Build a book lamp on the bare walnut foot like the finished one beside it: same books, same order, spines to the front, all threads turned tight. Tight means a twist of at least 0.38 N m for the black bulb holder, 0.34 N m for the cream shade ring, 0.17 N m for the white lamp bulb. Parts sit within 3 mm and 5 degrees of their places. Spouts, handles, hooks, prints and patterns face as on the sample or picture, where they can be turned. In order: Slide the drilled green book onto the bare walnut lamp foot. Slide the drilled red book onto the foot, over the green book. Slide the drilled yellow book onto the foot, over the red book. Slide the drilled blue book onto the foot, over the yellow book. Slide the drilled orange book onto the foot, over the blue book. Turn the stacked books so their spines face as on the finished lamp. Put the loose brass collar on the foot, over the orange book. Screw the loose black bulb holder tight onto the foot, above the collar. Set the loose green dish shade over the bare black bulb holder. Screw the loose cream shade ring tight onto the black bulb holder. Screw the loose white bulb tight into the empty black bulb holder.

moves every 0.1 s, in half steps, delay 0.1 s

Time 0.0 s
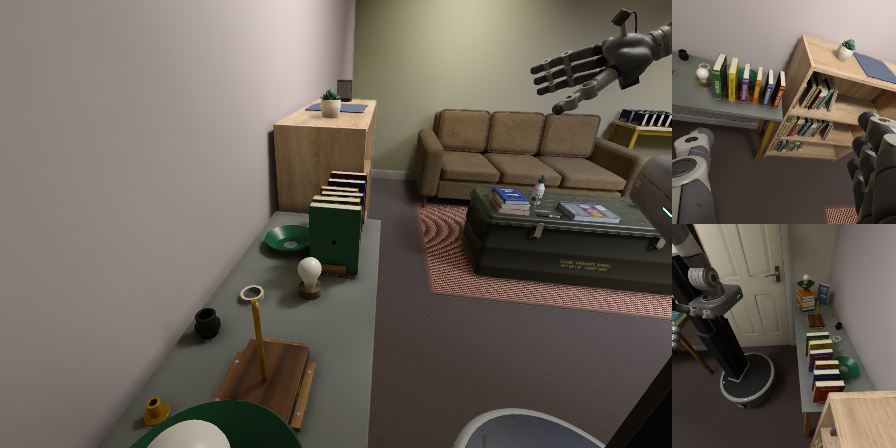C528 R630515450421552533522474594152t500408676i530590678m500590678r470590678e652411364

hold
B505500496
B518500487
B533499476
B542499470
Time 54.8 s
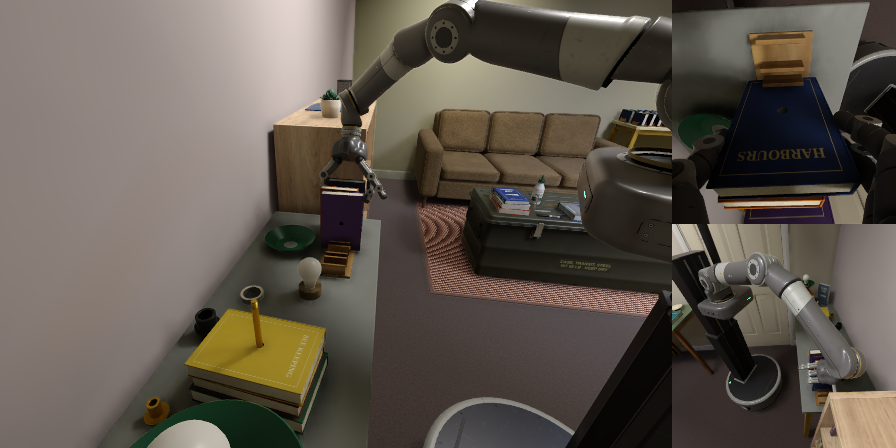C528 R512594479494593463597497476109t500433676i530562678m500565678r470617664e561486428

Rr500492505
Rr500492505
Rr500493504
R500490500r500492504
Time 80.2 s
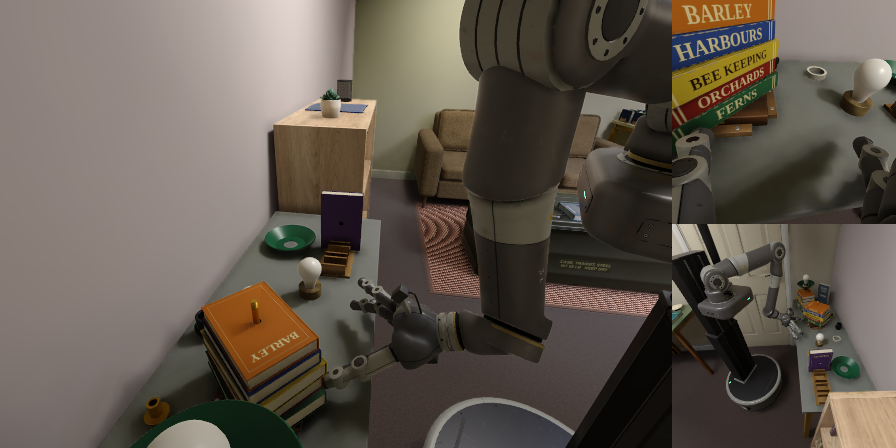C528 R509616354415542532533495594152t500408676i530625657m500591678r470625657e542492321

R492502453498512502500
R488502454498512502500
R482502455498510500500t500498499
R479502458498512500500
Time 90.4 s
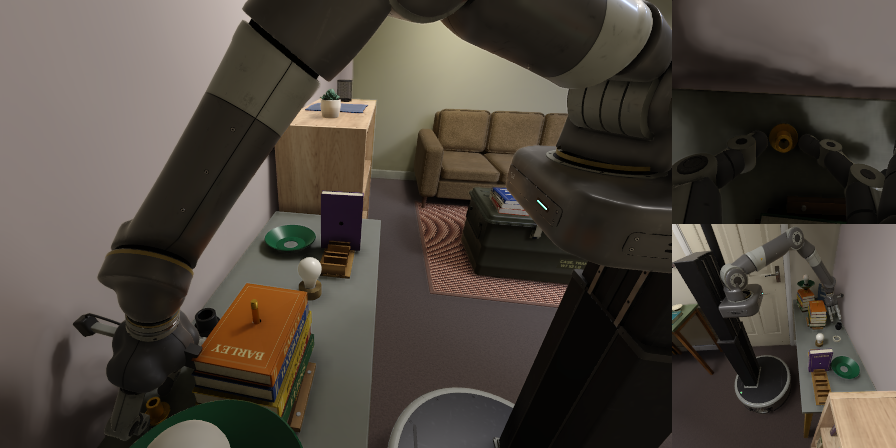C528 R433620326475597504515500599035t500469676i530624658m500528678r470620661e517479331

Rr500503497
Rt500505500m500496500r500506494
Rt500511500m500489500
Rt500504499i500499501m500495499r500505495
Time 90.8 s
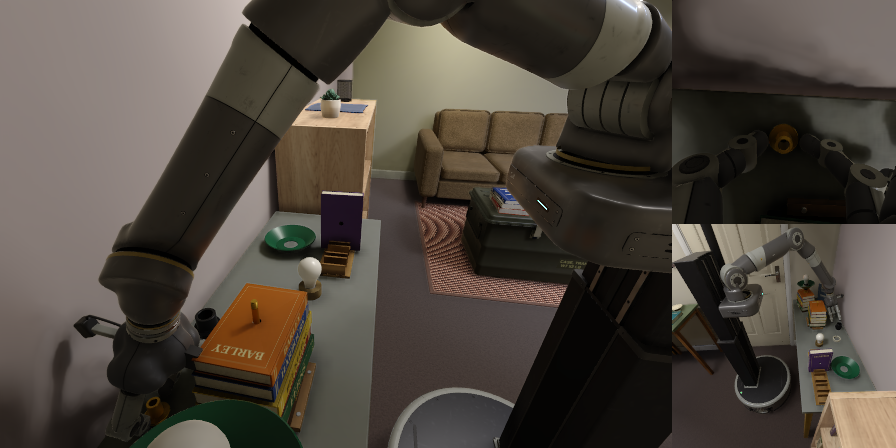C528 R433620326475597504515500599032t500471676i530624657m500527678r470619662e516480331

Rt500503500i500500499m500498500r500506495
Rt500502500m500499500
Rt500507498i500498502m500491497r500503497
Rt500503500i500501499m500497500r500503497
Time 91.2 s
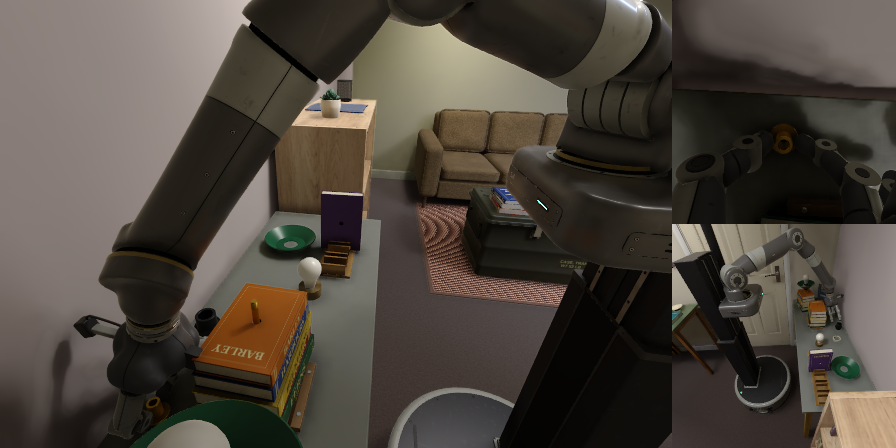C528 R433620326475597504515500599021t500477676i530624657m500521678r470623659e516480331

Rt500502499i500501500m500498499r500501499
Rt500506498i500496503m500492497r500497503
Rt500511496i500493506m500484494r500493506
Rt500512495i500490508m500482493r500493506
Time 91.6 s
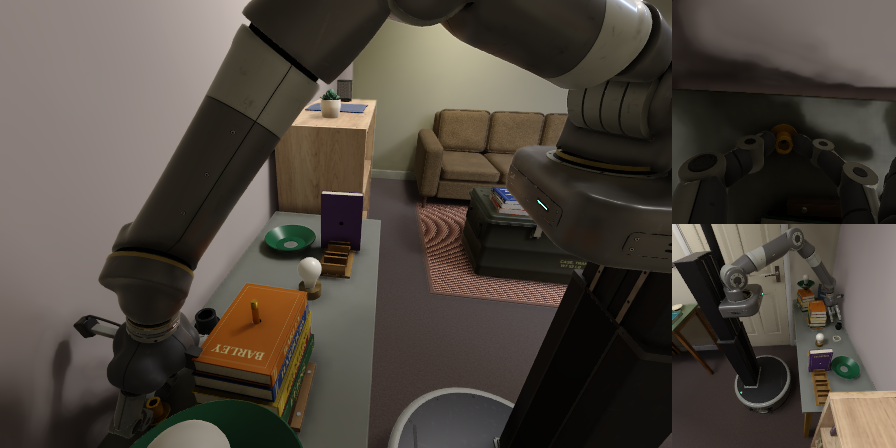C528 R433620326475597504515500599015t500479675i530622660m500518677r470623659e516480331

Rt500512496i500493505r500492506
Ri500496503r500492506
Ri500499501r500492506
Ri500501500r500492505
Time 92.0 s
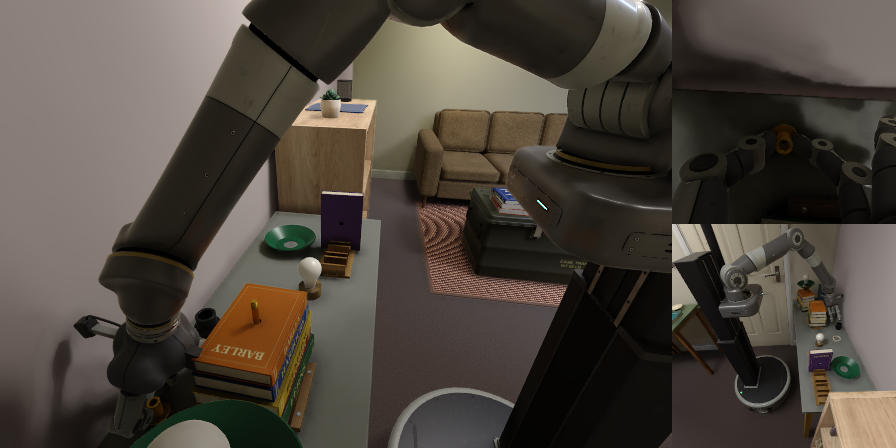C528 R433620326475597504515500599013t500480675i530608671m500517676r470613667e516480331

R500498500
R500486500r500496503
R502468502500500502500r500494503
R505442503501498504500r500496502
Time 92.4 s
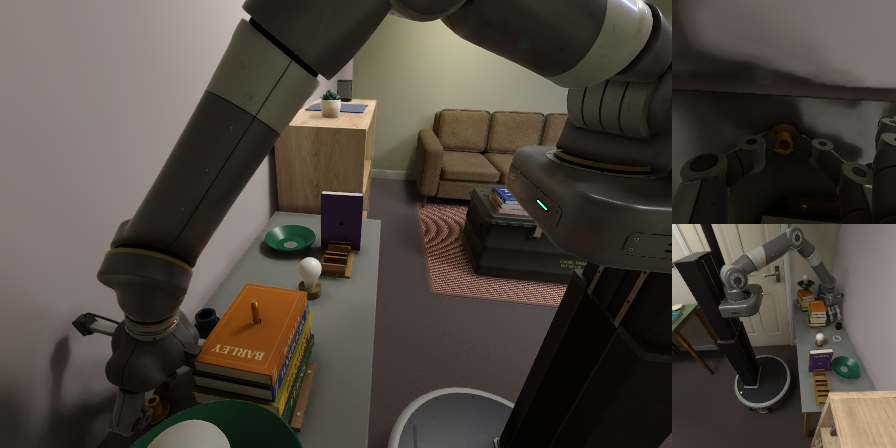C528 R433618326474597504515500599013t500480675i530608671m500517677r470607671e517479331

R510416506502494508500r500501499
R516396509505490511500
R525386511507488513500e554400505
R532382516509484512500e562400511
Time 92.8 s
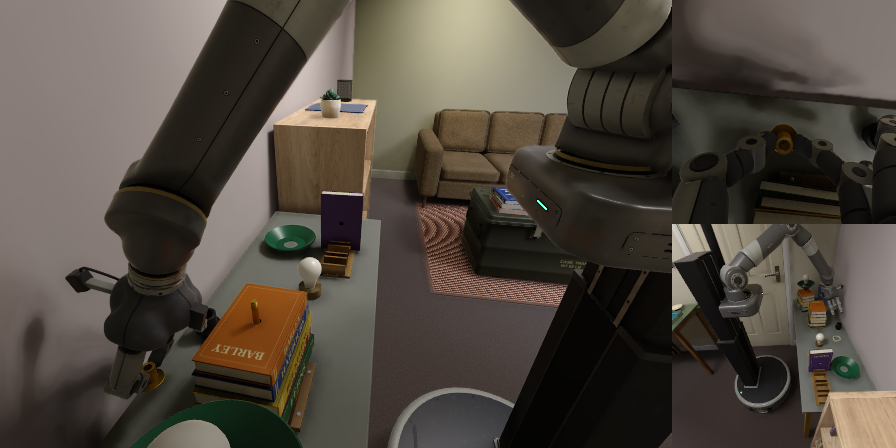C528 R436598327467594504509499600013t500481675i530608671m500517677r470601674e524463331

R535384519508482508500e567404516
R541394520505482503500
R547404518504482499500
R555420519503480493500
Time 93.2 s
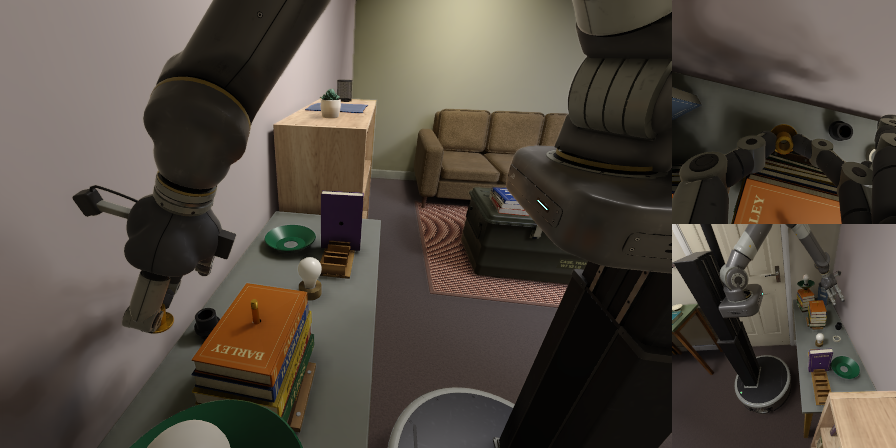C528 R444574331460592504496494600013t500481675i530608671m500517677r470602674e538441336

R563434517500478490500
R572454519499478486500
R578472518498476482500
R575492514497476484500
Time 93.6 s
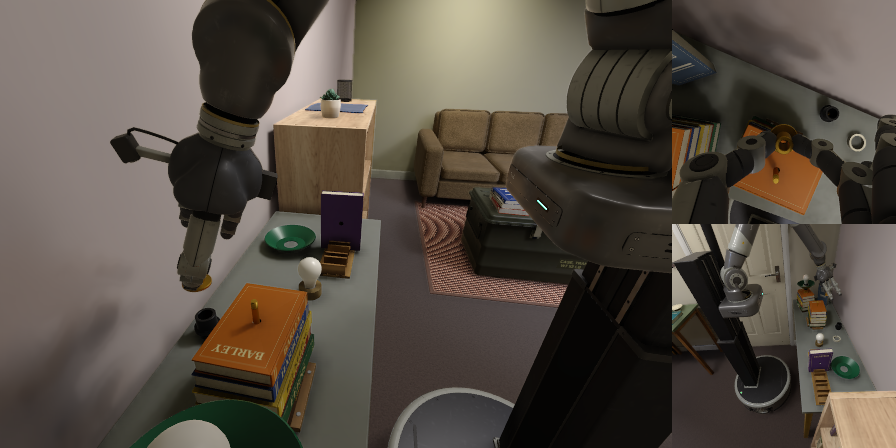C528 R459561335467594498479495598013t500481675i530608671m500517677r470602674e550427348

R566508512495478489500
R551524509496482491500
R536530505499488494500
R519526502499494496500
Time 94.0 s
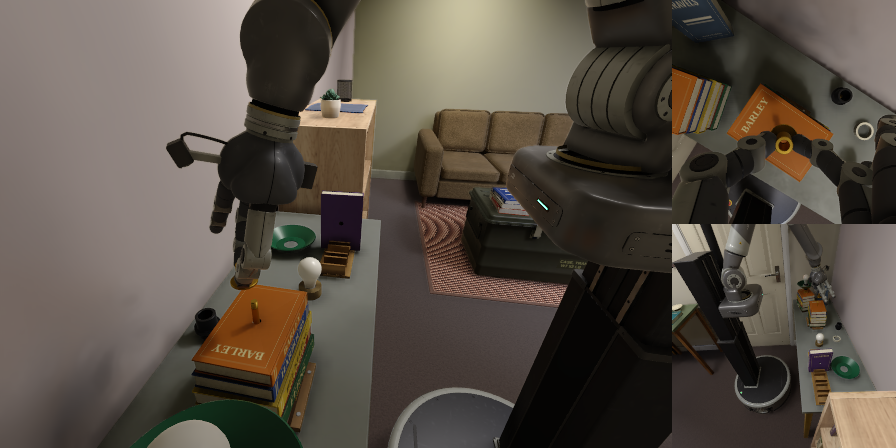C528 R472563338475596491464499593013t500481675i530608671m500517677r470602674e555423357

R506518501
hold
hold
hold
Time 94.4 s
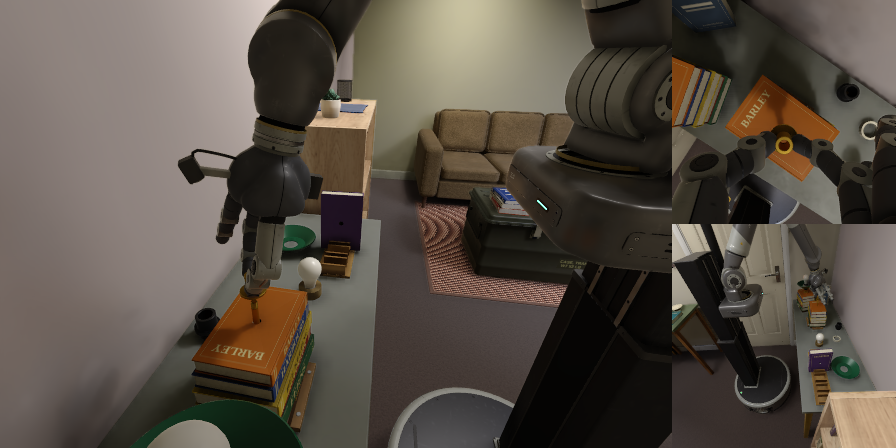C528 R474567338476597490463500593013t500481675i530608671m500517677r470602674e553424358

hold
R500502500
R502508500500498502500
R502510498502498502500
R502510498502500502500
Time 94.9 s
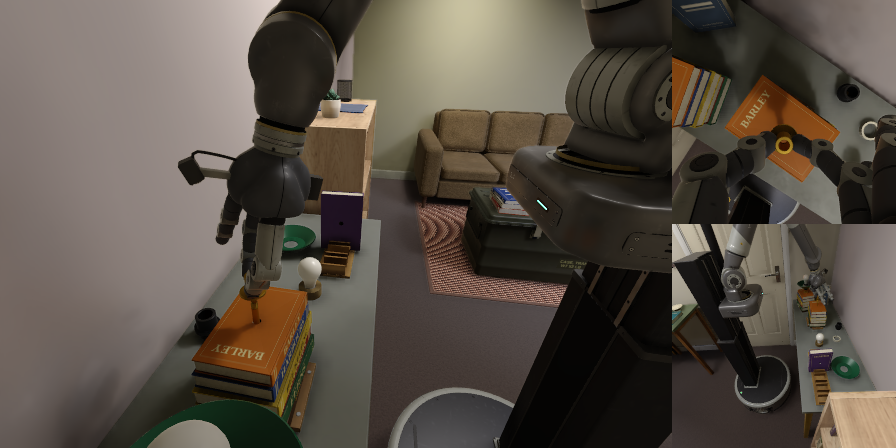C528 R474567337475596490462500593013t500481675i530608671m500517677r470602674e552424358

R500510498503500503500
R500510500
R502510500
R502512500
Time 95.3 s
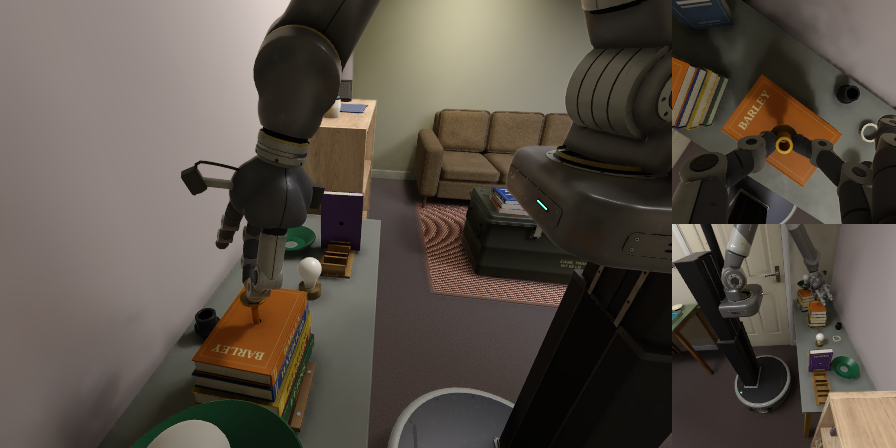C528 R474570337474596492462497592013t500481675i530608671m500517677r470602674e551425356

R500510500
R500508500
R500506502
hold
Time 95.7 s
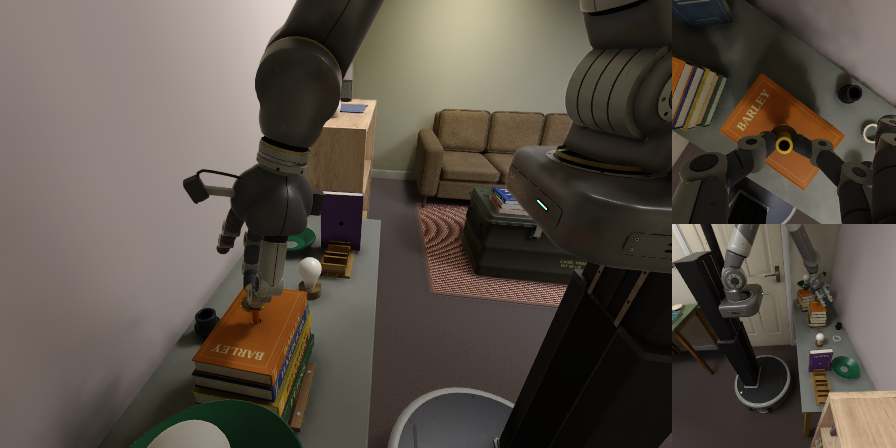C528 R474572337474596492462497592013t500481675i530608671m500517677r470602674e550426356

hold
hold
R500504500
R500510500
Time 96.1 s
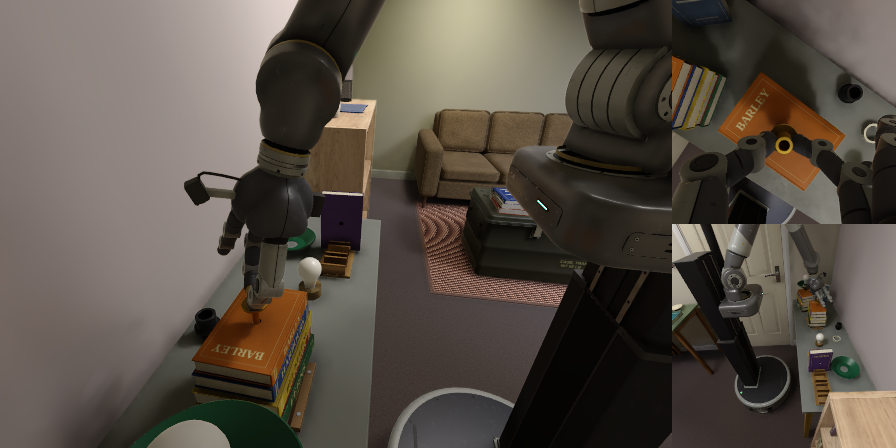C528 R474573337474596492462497592013t500480675i530608671m500517677r470602674e550427356

R500520500
R500526500
R500528500
R500526500
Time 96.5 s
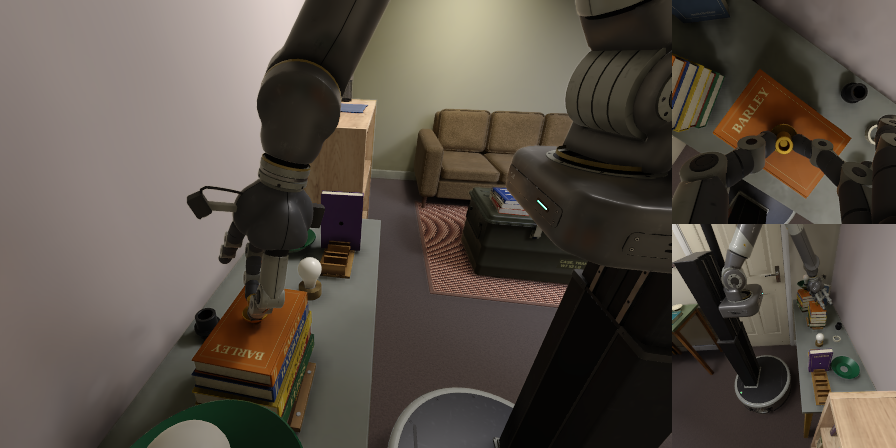C528 R474577337474596492462497592013t500480675i530608671m500517677r470602674e547429355

R500518500
R502510500t500509497i500500499m500487496r500504497
R500502500500502500500t500503499m500495499r500502499
Rt500499500i500501500m500501500r500501500
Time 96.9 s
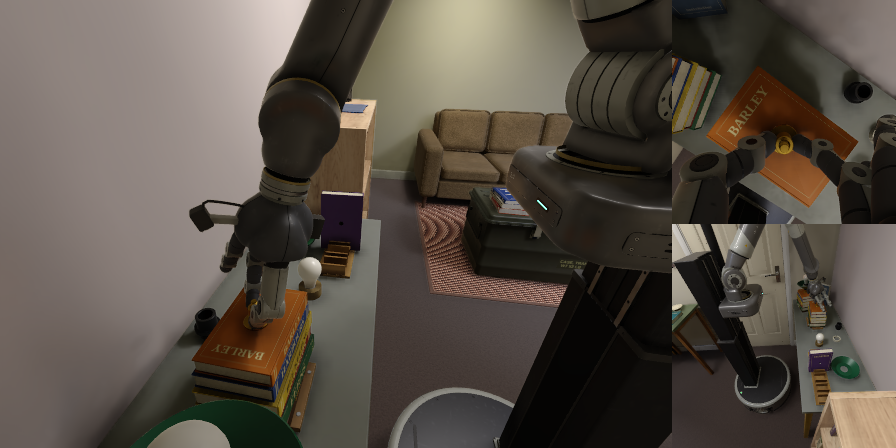C528 R474581337474596492462497593014t500481675i530606672m500518677r470602674e544431355

R500502500500502500500t500498500m500502500
Rt500496500m500503500
Rt500495500m500504500r500499500
Rt500489500i500509494m500510500r500511493
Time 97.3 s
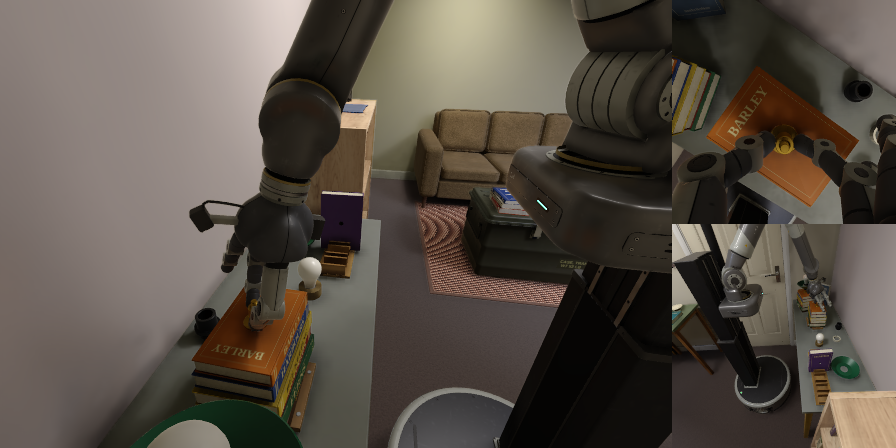C528 R474581337474596492463497593020t500478675i530607671m500521677r470602674e544431354

Ri500513490r500514491
Rm500507501r500513491
R500498502i500509493r500507494
R500488502t500498501i500510492r500505496
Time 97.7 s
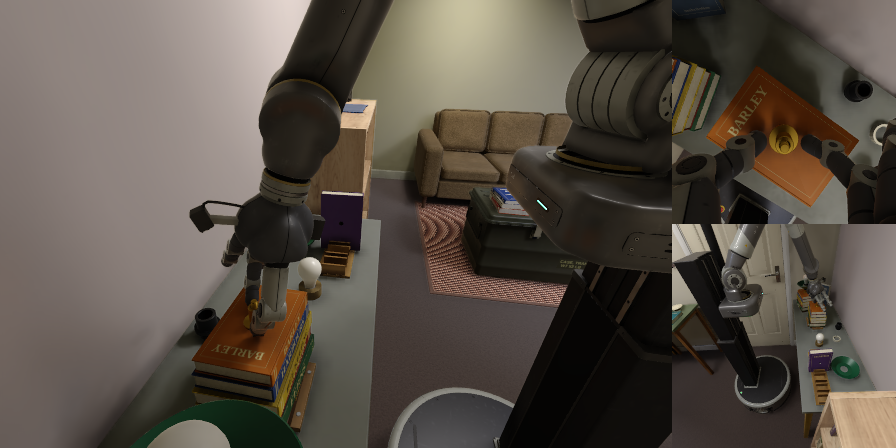C528 R474581337474596492463497593038t500468675i530615665m500530678r470614666e544431354

R500476500i500508493m500501500r500506496
R502458500502496500500t500499500i500505496
R502444502506488499500t500495500m500505500r500505495
R502438502512474499500t500491500m500509500r500507494
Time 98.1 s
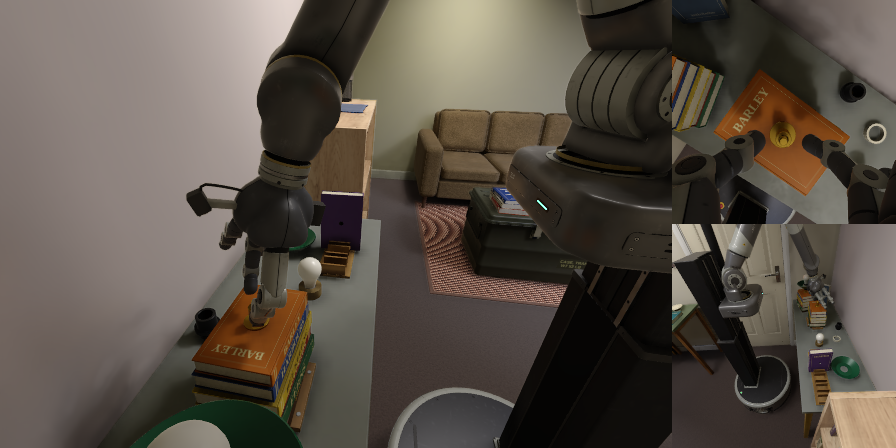C528 R474574337474596493461496592041t500467676i530625657m500531678r470618663e548428355

R505442503518460498500
R505450505524446497500i500502498
R503458505528436496500
R500468508530432496500
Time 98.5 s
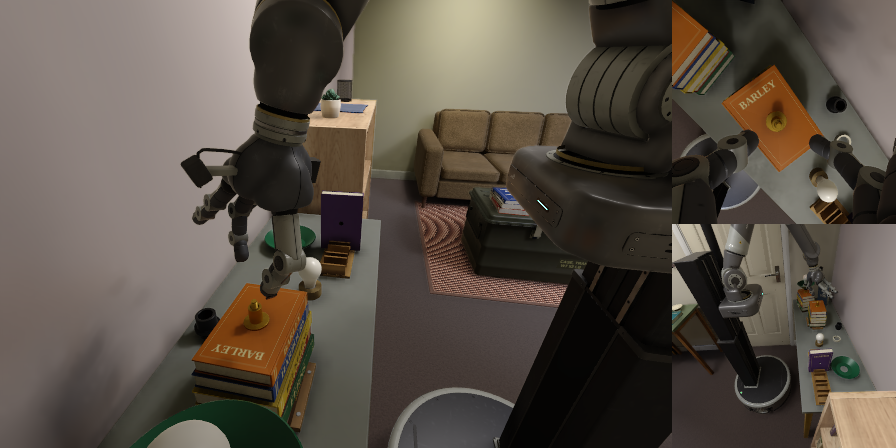C528 R475562338477597499432484572057t500459676i530623659m500539678r470625657e556423355

R496476511527430494500
R488486513525430493500e494502518
R483492516521428493500e486506519
R478502519519428492500e478510521
